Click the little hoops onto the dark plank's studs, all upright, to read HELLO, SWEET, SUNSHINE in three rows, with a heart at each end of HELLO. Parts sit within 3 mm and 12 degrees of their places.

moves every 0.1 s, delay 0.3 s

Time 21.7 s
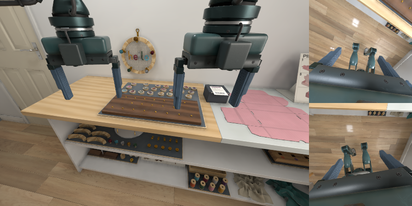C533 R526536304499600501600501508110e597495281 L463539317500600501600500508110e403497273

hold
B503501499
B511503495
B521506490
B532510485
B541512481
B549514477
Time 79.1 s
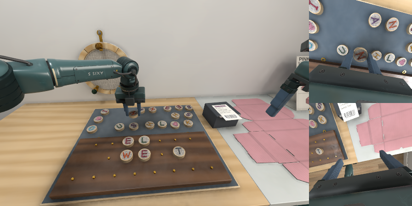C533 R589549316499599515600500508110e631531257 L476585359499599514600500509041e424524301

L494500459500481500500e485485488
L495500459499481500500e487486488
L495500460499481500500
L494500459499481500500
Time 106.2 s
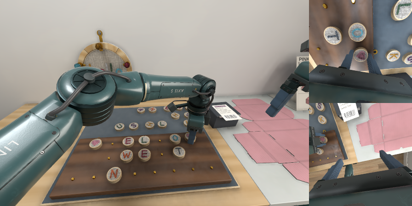C533 R589550316499599515600500508110e631531257 L535596336500600500526500597041e471529299

L500502500
L500497500
L500496500
hold
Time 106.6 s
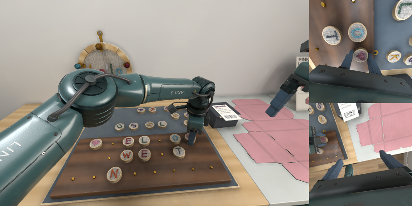C533 R589550316499599515600500508110e631531257 L536597336501600500526500597041e471530299

hold
hold
L500496500500501500510
L500496500500501500509
hold
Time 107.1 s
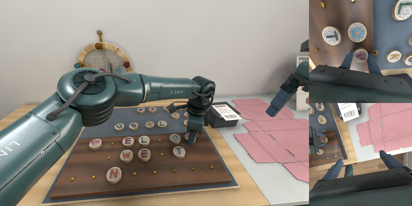C533 R588549316499599515600500508110e631531257 L535596336500600500526500597041e471530299

hold
L500499499
L500486500
L498474501
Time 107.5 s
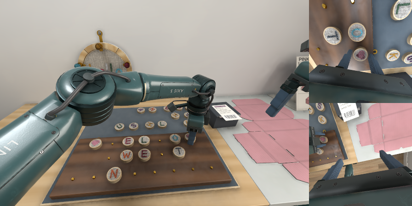C533 R588549316499599515600500508110e631531257 L535595336501600500527500596050e471529299

L488478507500502500500
L476488513500505500500
L465495520500506500500e474492506
L458499525500507500500
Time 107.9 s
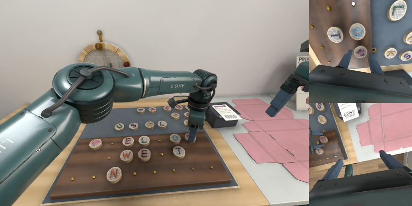C533 R588550316499599515600500508110e631531257 L535589336500600500527500596050e470526298

L456501526500507500500
L455502527500507500500
L455503526499508500500
L456506525500508501500
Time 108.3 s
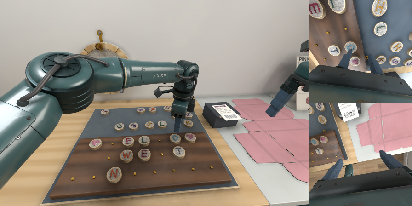C533 R589550316499599515600500508110e631531257 L521586344501600500535500594050e460523301

L465508520500507501500
L475508515500505500500
L487505508500503500500
hold
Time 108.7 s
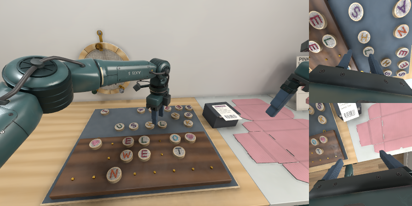C533 R589549316499599515600500508110e631531257 L501588355500600500546500589050e448526303

hold
hold
L500500500
hold
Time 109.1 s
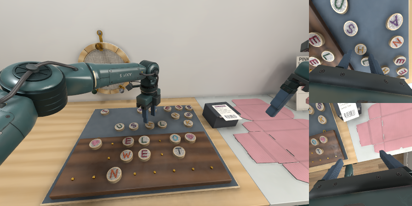C533 R589549316499599515600500508110e631531257 L494590359500600500551500586050e444528304

hold
L500513500
L501525500
L501527500
L501520500
L500510500
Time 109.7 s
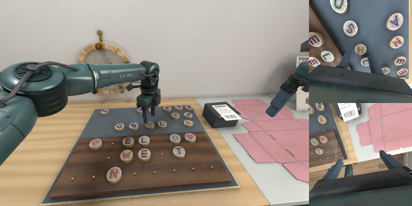C533 R588549316499599515600500508110e631531257 L494592359500600500550500586050e444529304

hold
hold
L500500500500500500481
hold
